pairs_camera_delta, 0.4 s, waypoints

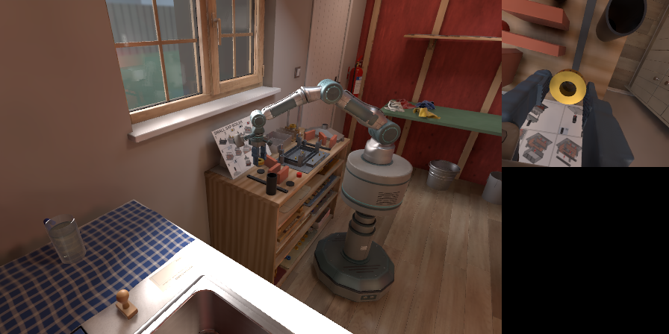R 29 -24 1477, -2 88 48, -63 36 -69, 55. Base. Camera 822, 1 -88 -48

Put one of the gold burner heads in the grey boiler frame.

position x=+96 y=-54 z=+96 rotation rx=+0.4 ry=+4.4 rz=+2.0 grip=-10 | base forward=+0 left=+0 turn_left=+0.0
